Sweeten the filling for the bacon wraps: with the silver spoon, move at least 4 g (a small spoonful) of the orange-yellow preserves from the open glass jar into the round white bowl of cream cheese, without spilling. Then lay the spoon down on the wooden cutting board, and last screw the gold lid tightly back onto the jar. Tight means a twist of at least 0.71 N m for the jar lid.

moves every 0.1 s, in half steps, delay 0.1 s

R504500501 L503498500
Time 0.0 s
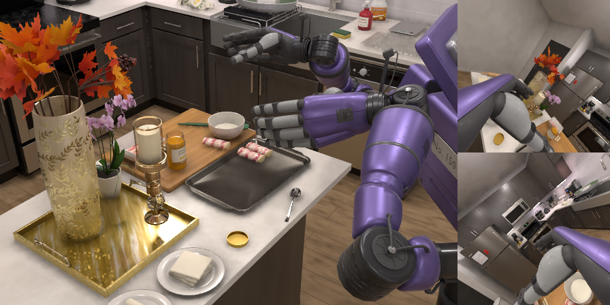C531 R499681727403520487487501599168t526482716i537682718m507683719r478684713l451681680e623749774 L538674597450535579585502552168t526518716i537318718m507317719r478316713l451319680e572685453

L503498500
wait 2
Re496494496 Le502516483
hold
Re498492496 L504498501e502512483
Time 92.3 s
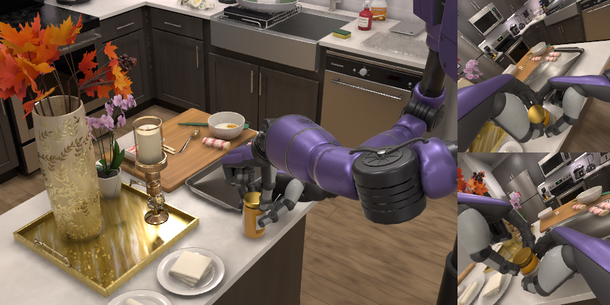C531 R515768601427538443438500579064t526534718i542623719m511625719r482575598l461573589e676733700 L515753600500600499547499412058t527462718i542377719m510377718r483425598l461427589e576644463

Rt499526495i499489498 L503498500501524499500e500516521
hold
hold
L506500500499516501500
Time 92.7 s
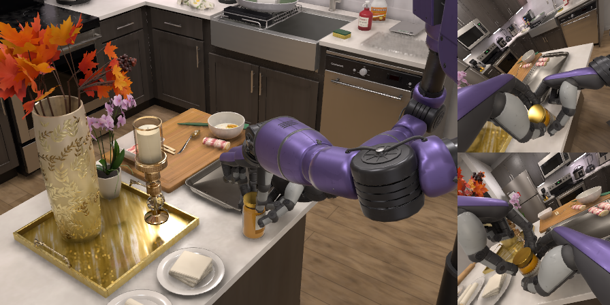C531 R515768601427538444439500579064t526534718i542623719m511625719r482575598l461573589e676733700 L515753600500600501531500405058t528462718i542377719m510377718r483425598l461427589e576644464

L504500498499532501500
L503502500499540499500t497476495m501510498
L504502501499538499500
L506502500499524499500t494476494
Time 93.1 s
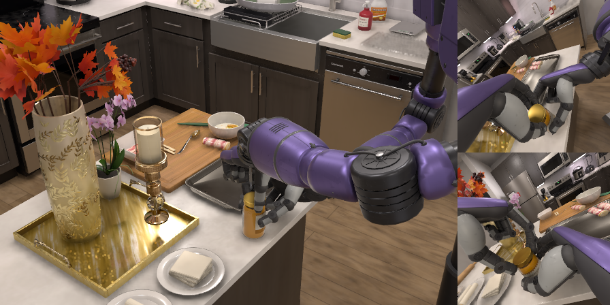C531 R515769601427538444439500580064t526534718i542623719m511625719r482575598l461573589e676733699 L515753600500600500509500400058t531462718i541377719m510378718r483425598l461427589e577650468

hold
hold
hold
L504504498499520501500t493476495m501510497
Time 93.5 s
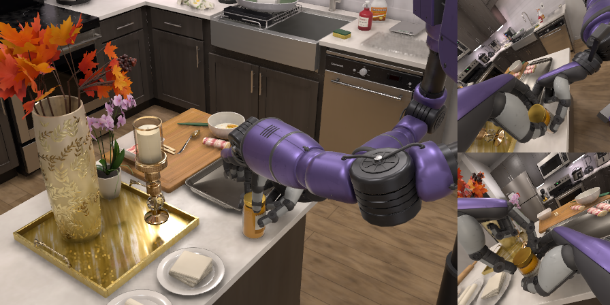C531 R515768601426538445440500580064t527534718i542622719m511625719r482575598l461573589e676733699 L515753600500600500504500400058t530461718i541376719m510377719r483425598l461427589e577650468

L506504500499534501500
L506504500499526499500
Lt491477495
hold
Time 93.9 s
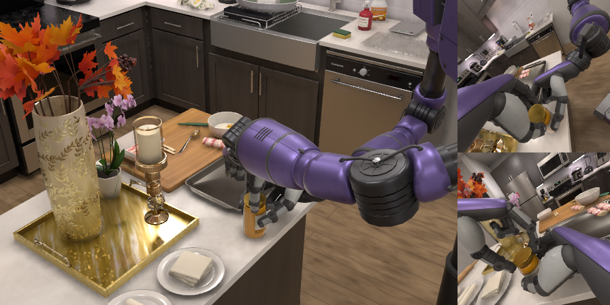C531 R515769601426539445440499580063t527534718i542622719m511624718r482575598l461573589e676733699 L515753600500600501490501400058t530461718i541376719m510377718r483425598l461427589e577653472

L503502500497504500500
L501502499
hold
R503502503t498520496i499493498m500493498
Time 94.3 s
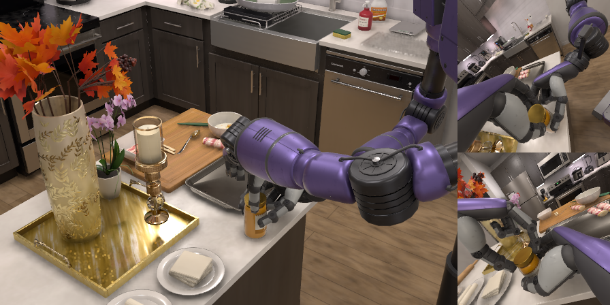C531 R515768601426538444440500580062t527534718i542622719m511623718r482575598l461573589e676733699 L516753600501600501489501401058t528461718i542376719m511377719r483425598l461427589e577653473

R501500501t499507499i500498499m500498499 L501502499499502501500
Rt500499500i500501500m500501500 L501502501499500501500
R503498503501498501500t500497500i500503500m500502500
Rt499496500i500504500m500503500 L499502499497500500500
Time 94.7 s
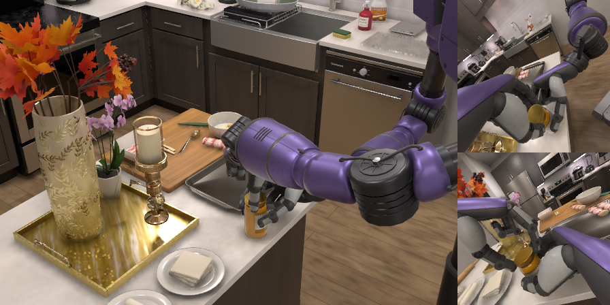C531 R515768600427538444439500579063t527533718i542622719m511624718r482575598l461573589e676733699 L516753600501600501490501401058t525461717i542377719m511376719r483425598l461427589e577653472

R507500504t499496500i500505500m500504500 Lt500477496
R509500505t499496500i500509501m500506501r500497507l501497506
R510500507t499498500m500505501r500498506l501498505
R507498507t500501500i500504500m500504501r500497511l501497510 Lt503476495
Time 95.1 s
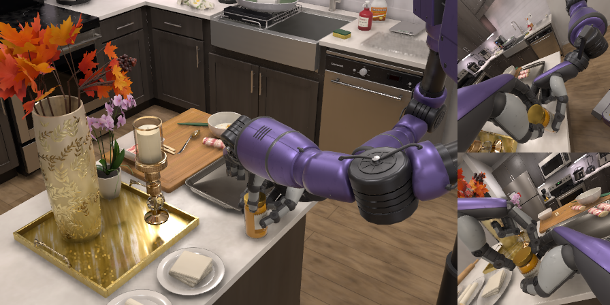C531 R516768601427538444439499579077t527528718i542631720m511630719r483573602l461571592e677733701 L516753600501600500490500401058t522461717i542378719m511376719r483425598l461427589e577653473

R506498505t500503499r500499507l500499506
Rr500501506l500500505 L500504500
Rt500503500r500500504l501500503
Rt500503500l501500503 Lt503477495
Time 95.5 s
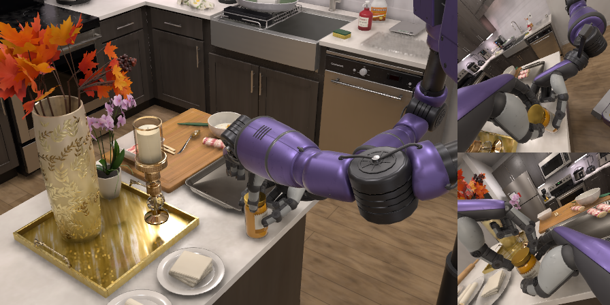C531 R517768602427538444439499579078t526529717i542633719m511633719r483573611l461570600e678732702 L516753600501600500489500401058t523461717i542377719m511376719r483425598l461427589e577653473

Rr500499503
Rt500503500r500499502l501499502 Lt504477495
Rr500499502
Rt500504500l501499501
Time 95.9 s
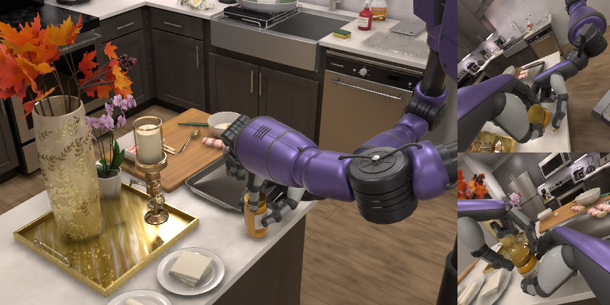C531 R517768602427538444439499579077t526529718i542633719m511633719r483571614l462569603e678732702 L516753600501600500489500401058t524461717i542377719m511376719r483425598l461427589e577653473

Rt500502500i500495500m500495500
R500500500t500501500
Ri500495500m500495500
Rt501500500i500495500m500495500 Lt504476495
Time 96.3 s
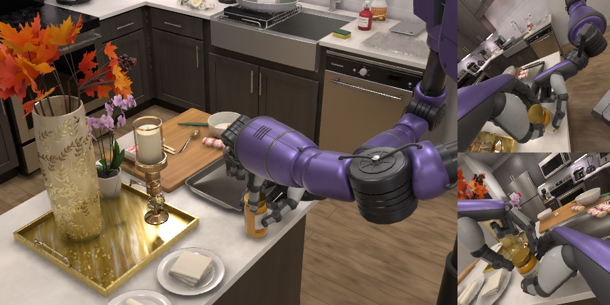C531 R517768602427538444438499579072t526530718i542628719m511628719r483571615l463568604e677732702 L516753600501600500489500401058t525461717i542377719m511376719r483425598l461427589e577653473

Ri500495500m500495500
Ri500495500m500495500
Ri499500500m500495500
Ri500501500m500499500
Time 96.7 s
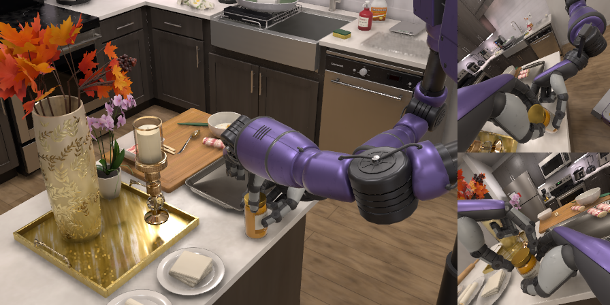C531 R517768602427538444438499579069t526528718i542624719m511623719r483571615l463568604e677732702 L516753600501600500489500401058t526462717i542377719m511376719r483425598l461427589e577653473

Rt501512498i500495499m500496498r500500498l500500498
Rt501522497i499490498m500492497r500500495l501501495
Rt502528495i499487497m500488496r500500495
Rt502527496r500500495l501501496
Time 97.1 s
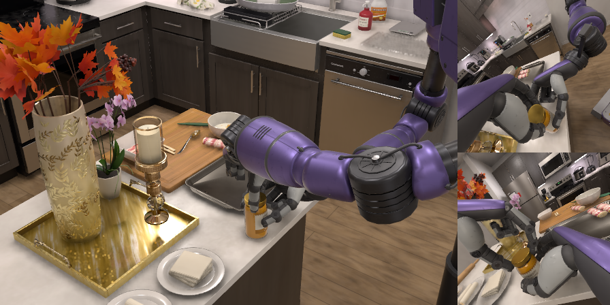C531 R517768602427538443438499579066t526530718i541623719m511622719r483571612l463569600e677732702 L516753600501600500489500401058t526462717i542377719m511376719r483425598l461427589e577653473

Rt502527496i499487498m500488497r500501495l501501496
Rr500501495l501501496
Rm499488496r500501495l501501496
Rr499501495l500501496
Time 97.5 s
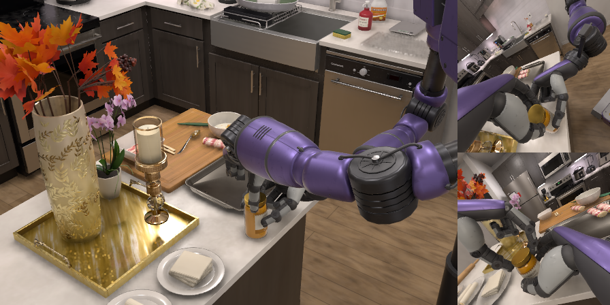C531 R517768602427538443438499579065t526530718i542622720m511622719r483571606l463571595e677732702 L516753600501600500489500401058t526462717i542377719m511377719r483425598l461427589e577653473

hold
Rr499501496l500501496
hold
Rr500502497l500502498
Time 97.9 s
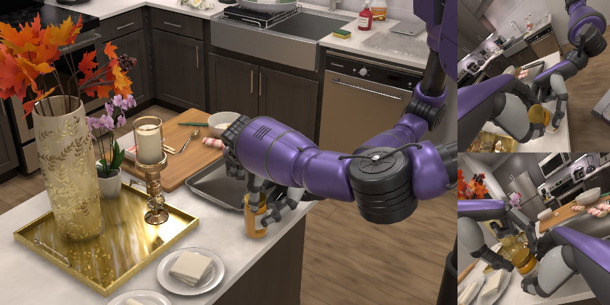C531 R517768602427538443438499579065t526530718i542622720m511622719r482572600l462572591e677732702 L516753600501600500489500401058t526462717i542377719m511377719r483425598l461427589e577653473

Lt504476495
Rr500503498
hold
L501502501499502501500e501510528
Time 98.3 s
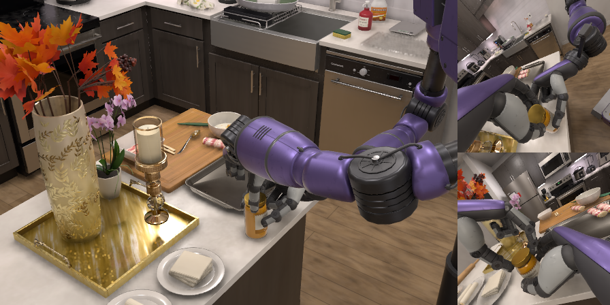C531 R517768602427538443438499579065t525530718i542622720m511622719r483574598l462574589e677732702 L516753600501600500489500401058t527462717i542377719m511377719r483425598l461427589e577653473

L503502500499510501500e499510540
L503502500500520500500
L503502500500524500500
L504502501500522500500t499476495i498512497
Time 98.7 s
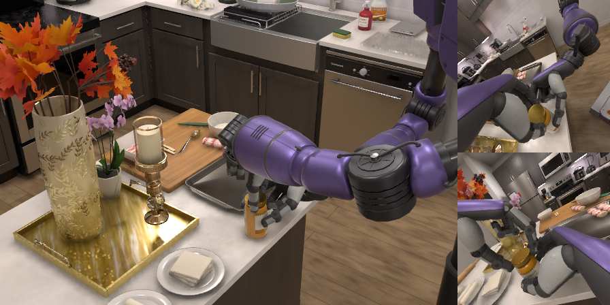C531 R517768602427538444439499579065t525530718i542621719m511621719r483575598l462574589e678732701 L516753600500600500479500402058t531462718i542377719m511378719r483425598l461427589e577654477

L504502501499514501500
Rt503529495m500490497 Lt495476495m500509497
hold
Lt494476495
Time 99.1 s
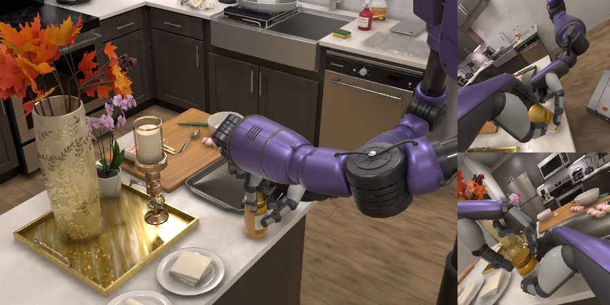C531 R517769602426538445440499580065t526529718i542621719m511620718r483575598l462574589e678732700 L516753600500600500472500404058t533462718i541376719m511378718r483425598l461427589e577654480

L503502500500506500500
L504502501499520499500t493476495
L506502500499532499500
L506502500499524501500
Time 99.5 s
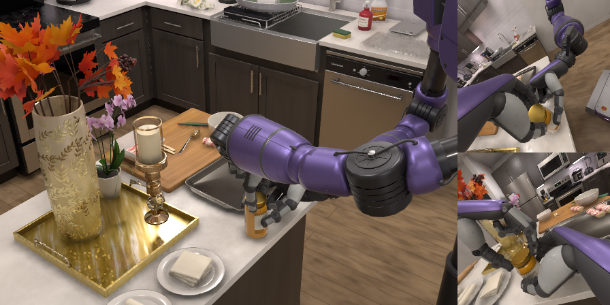C531 R517769602426538445440499580065t527529718i542621719m511620718r483575598l462574589e678733700 L516753600501600500464501407058t532462718i541376719m510378718r483425598l461427589e577655485

Lt492476495
L503500497497504500500
Lt491476495
hold
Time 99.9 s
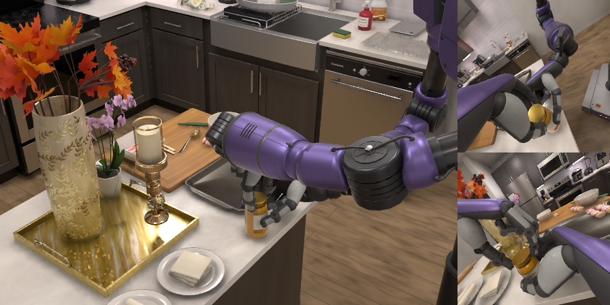C531 R517769602426539445440498580064t527530718i542620719m511620718r483575598l462574589e678733700 L516753600500600500459500409058t532461718i541376719m510378718r483425598l461427589e576654487

Rt498515500i496495500m497495501
Rt496511501i497495500
Ri498495500
L501502499
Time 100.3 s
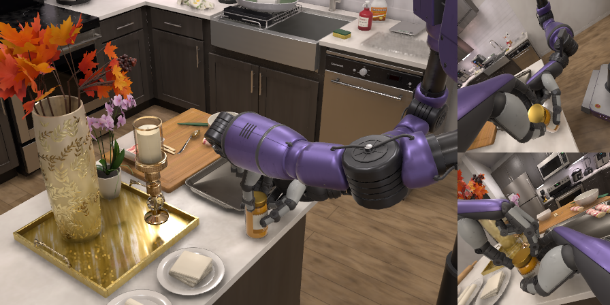C531 R517768602426538445440498580065t527529719i539620720m508620719r483575598l462574589e678733700 L516753600501600500459500409058t528461718i542376719m510377719r483425598l461427589e576654487

Rt497512500i499496500m499495500
hold
Ri498496500m499495500
hold
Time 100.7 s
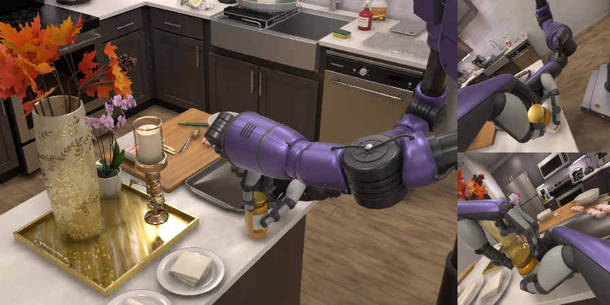C531 R517768602426538444439499580065t527528721i538620721m507619720r483575598l462574589e678732701 L516753600501600500458500409058t527461718i542376719m511377719r483425598l461427589e576654487

hold
hold
L501506499
L500508497
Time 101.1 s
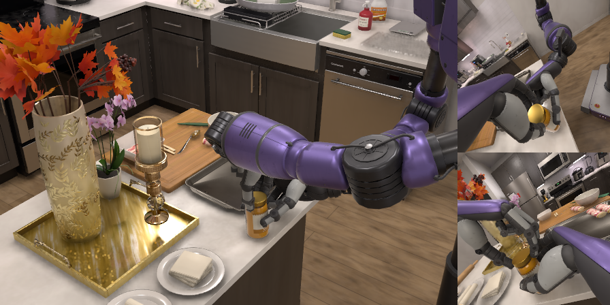C531 R517768602426538444439499579065t527528721i537620721m506619721r483575598l462574589e678732701 L516753600501600500458500409058t527461718i542376719m511377719r483425598l461427589e576654487

L499510499499506501500
L499512499499512501500
L501512499499522501500e501498582
L501512499499530501500
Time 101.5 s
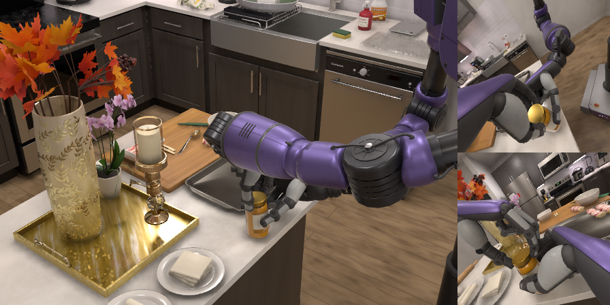C531 R517768602426538444439499580065t528528721i537620721m506619721r483575598l462574589e678732701 L516753600501600500455500411058t527461718i542376719m511377719r483425598l461427589e576654489

L500512497499534501500t495477495
L501512496496532502500
L503510497496520502500
Rt496512500i499496500m499496500
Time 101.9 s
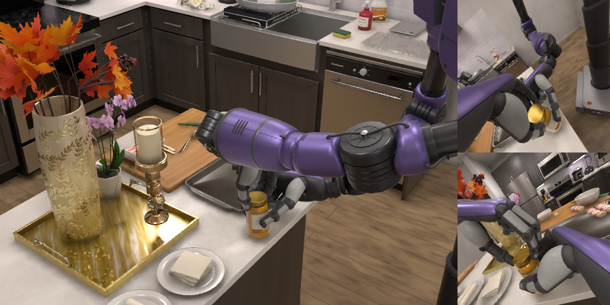C531 R517768601426538444439499580064t528528721i537620721m506618721r483575598l462574589e677733700 L516753601501600502436502424059t527461717i542375719m511377719r483425598l461427589e577653503

L503510494494504503500
Ri498496500m499495500
Rt497509500i499497500m500497500
Rt499503500i500499500m500499500
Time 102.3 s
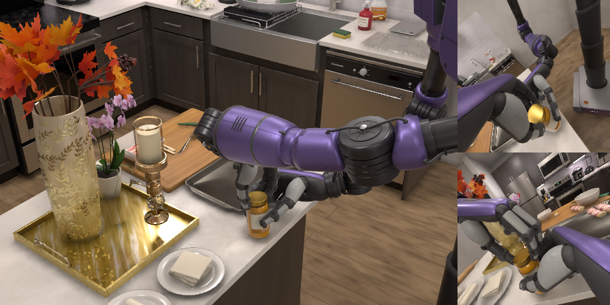C531 R517768601426538444439499579064t528528722i535619722m505617722r483575598l462574589e677733700 L516753601501600501434501425059t525461717i542375719m511376718r483425598l461427589e577652504

Rt500500499i501501500m501501500l500500501
Rt499499499i501503499m500503499r501500500l499500500
Rt499498499i500504499m500504499 Lt500478496
Rt499497500i500505500m499505500
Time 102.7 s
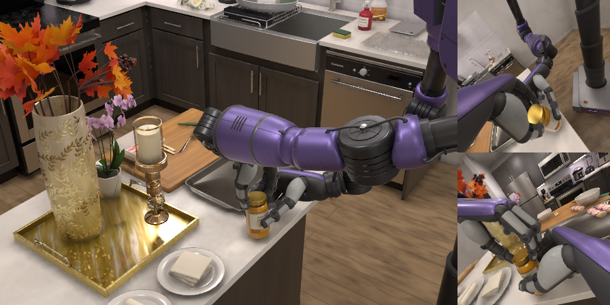C531 R517768602427538444439499579068t529525722i536621722m505619721r483575598l461574590e678732701 L516753600501600500434501425058t522461717i542376718m511376719r483425598l461427589e577652505

Rt498500498i502508499m502510499r499500505l500500504 Lt503477496i498512498m500512497
Rt497499497i503513499m504516499r499498506l502496508 L503510497499500501500
Rt497496496i503514499m505521499r499496512l503496510
Rt497486496i503519499m503524499l502498506 Lt504476495
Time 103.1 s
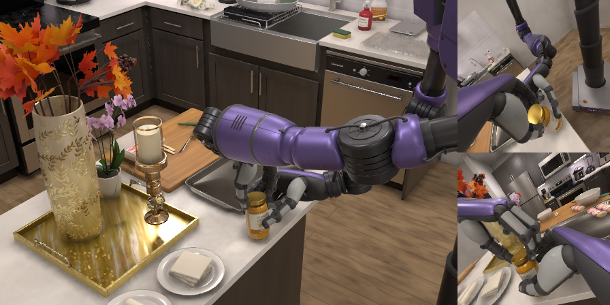C531 R517768602427538444439499579082t528522720i538630720m507630720r483574602l461572593e677732701 L516753600501600500434500425058t522461717i542377718m511376719r483425598l461427589e577652505

Rt499481496i502524499m502524499r499501506l501500503
Rt500477499i501524499m501524499r500500504l500500503
Rt501482502i501526500m501525500r500500504
Rt502487503i501524499m501521500l500499502
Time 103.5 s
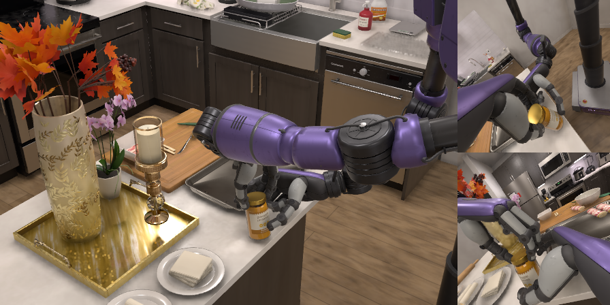C531 R517768602427538444439499579140t526498716i541663719m510666719r483572613l462570601e677732702 L516753600501600500434500425058t523461717i542377718m511376719r483425598l461427589e577652505

Rt501491501r500499502l501499502 Lt504476495
Rt500491499 L506510497
Rm500501500
Rt500497499 Lt505476496
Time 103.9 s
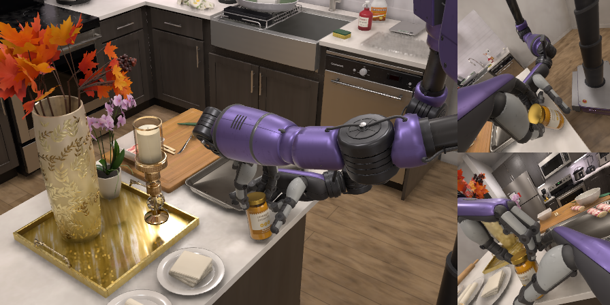C531 R517768602427538444439499579168t526483716i542681719m511683719r483570615l463569604e677732702 L516753600501600499434500425059t524461717i542376719m511377719r483425598l461427589e577652505

hold
hold
hold
hold
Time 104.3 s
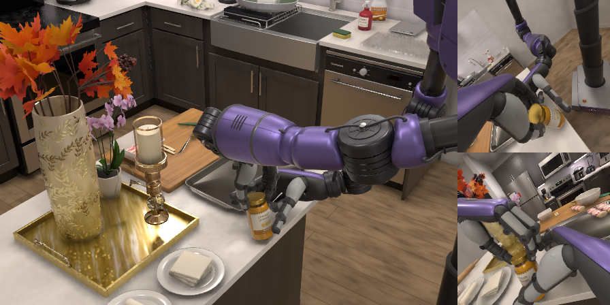C531 R517768602427538444439499579168t527482716i542681719m511683719r483570615l463569604e677732702 L516753600500600499434500425059t525462718i542376719m511377719r483425598l461427589e577652505

hold
hold
hold
hold
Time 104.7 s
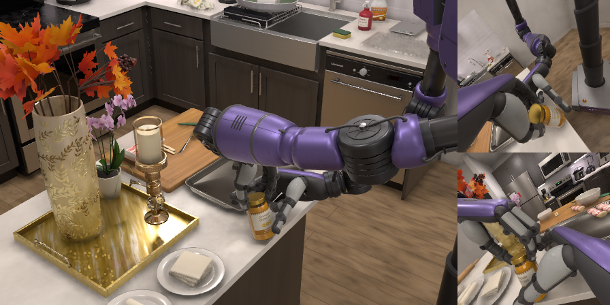C531 R517768602427538444439499579168t527481716i542681719m511683719r483570615l463569604e677732702 L516754600500600499434500425058t526462718i542377719m511377719r483425598l461427589e577652505

hold
hold
hold
hold
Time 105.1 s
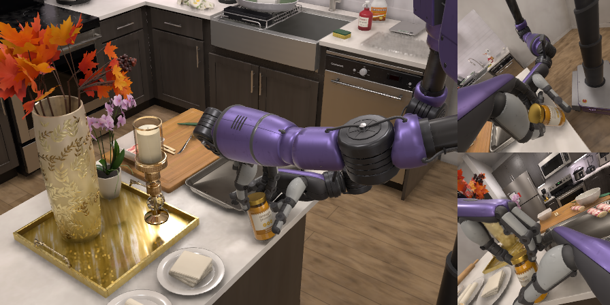C531 R517768602427538444439499579168t527481716i542681719m511683719r483570615l463569604e677732702 L516754600500600499434500425058t526462718i542377719m511377719r483425598l461427589e577652505

hold
hold
hold
hold
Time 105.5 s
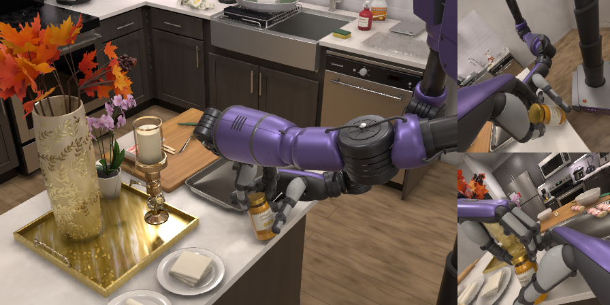C531 R517768602427538444439499579168t527481716i542681719m511683719r483570615l463569604e677732702 L516754600500600500434500425058t526461718i542377719m511377719r483425598l461427589e577652505

hold
hold
hold
hold
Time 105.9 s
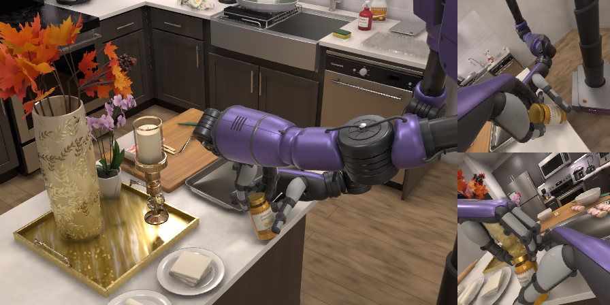C531 R517768602427538444439499579168t527481716i542681719m511683719r483570615l463569604e677732702 L516754600501600500434500425058t527461718i542377719m511377719r483425598l461427589e577652505

hold
hold
hold
L506494497
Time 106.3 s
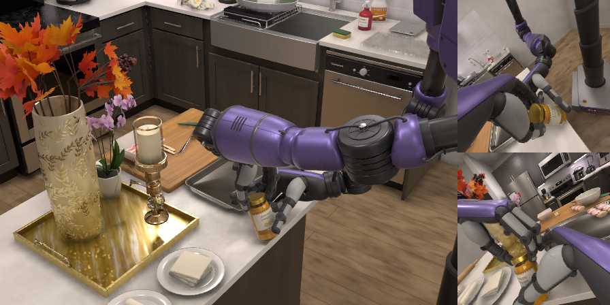C531 R517768602427538444439499579168t527481716i542681719m511683719r483570615l463569604e677732702 L516754600501600500434500425058t527461718i542377719m511377719r483425598l461427589e577652505

L504488498
L504488498
hold
hold
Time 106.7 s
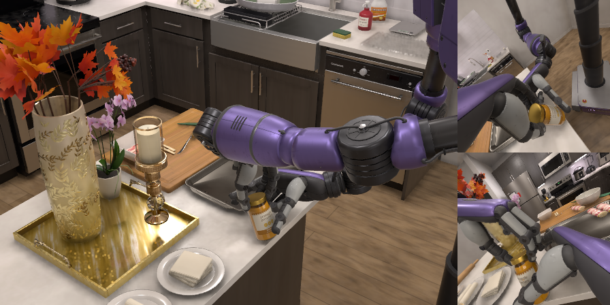C531 R517769602427538444439499579168t527481716i542681719m511683719r483570615l463569604e677732702 L516754600500600499434500425058t527461718i542376719m511377719r483425598l461427589e577652504

hold
hold
hold
L504490498
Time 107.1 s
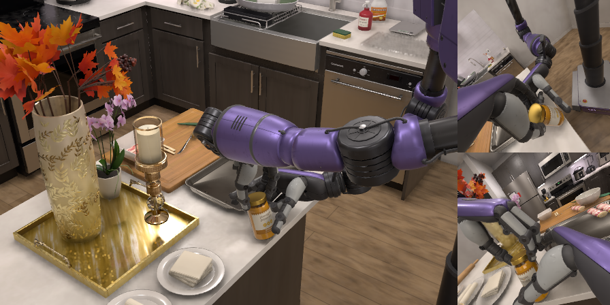C531 R517768602427538444439499579168t527481716i542681719m511683719r483570615l463569604e677732702 L516753600500600500434500425058t527461718i542376719m511377718r483425598l461427589e577652504

L504488498
hold
hold
hold
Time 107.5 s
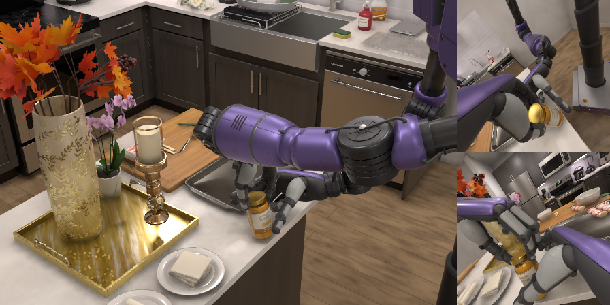C531 R517768602427538444439499579168t527481716i542681719m511683719r483570615l463569604e677732702 L516753600500600500434500425058t527462718i542376719m511377718r483425598l461427589e577652503

hold
hold
Rt500511502i500492501m500493500 L504488498
Rt500515502i500488501m500488500 L504482498
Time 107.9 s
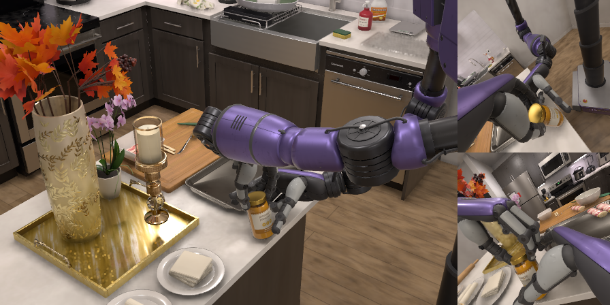C531 R517769602427538444439499579168t527481716i542681719m511683719r483570615l463569604e677732702 L516753600500600500434500425058t527462718i542376719m511377718r483425598l461427589e577652504

Rm500488500 L504480498500498500500
Rm500488500 L506482500500494500500
Ri500494499m500488500 L504488498500484500500
Rt499497498i500491499m500488500 L503492497499476499500e500500497
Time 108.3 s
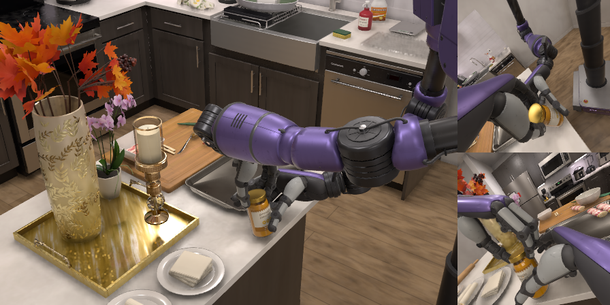C531 R517769602427538444439499579145t527497720i542669720m511669719r483570615l463569604e677732702 L516751600500600500435500424058t527462718i542376719m511377718r483425598l461427589e576651501

Rt499487498i500491500m500488500 L503494497500472500500
Ri500490500m500488500 L501490499503472500500
R501502499501500499500t500493499i500488500m500488500 L503490500503470500500
R498506496503500497500i500490500m500495500 L503492500503470500500
